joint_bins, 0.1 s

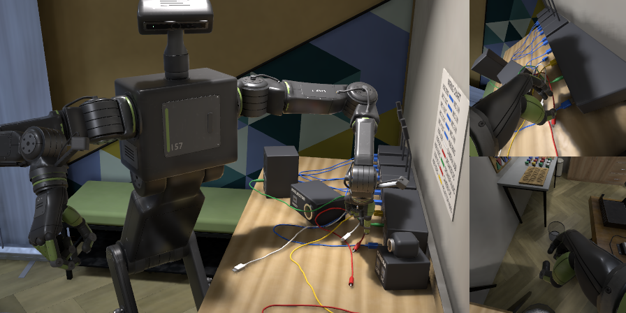R joints 116 95 -104 125 -109 72 -82, 424 -392 289, 28 46 -84, 60 -77 -22, 8, tips 18 31 106, 18 64 108, 6 44 74, -10 40 66, -21 39 60. L joints 82 69 -112 109 -105 102 8, 304 438 70, 4 10 -99, 79 -62 -3, 28, tips 14 -25 124, 24 -68 126, 6 -68 125, -10 -40 66, -21 -39 59. Torso joints 463. Base. Camera 1278 -610 794, -80 50 -35, 53 85 0

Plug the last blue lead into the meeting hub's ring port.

128 128 128 128 128 128 128 21 128 128 128 128 128 128 128 128 128 128 128 128 128 128 128 128 128 128 128 128 128 128 74 128 128 128 128 128 128 128 128 128 128 128 128 128 128 128 128 128 128 128
